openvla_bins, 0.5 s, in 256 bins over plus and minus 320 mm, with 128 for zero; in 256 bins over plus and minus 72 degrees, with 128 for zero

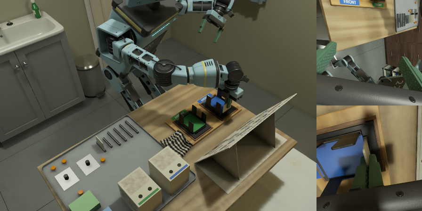R 345 -3 1365, 4 72 70, 64 52 -57, 2. L 269 -376 1477, -40 92 5, -78 -31 -55, 110. Base. Camera 1029, -4 -72 -69

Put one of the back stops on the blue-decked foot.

129 129 130 128 128 128 1 128 128 128 128 128 128 255 128 128 128
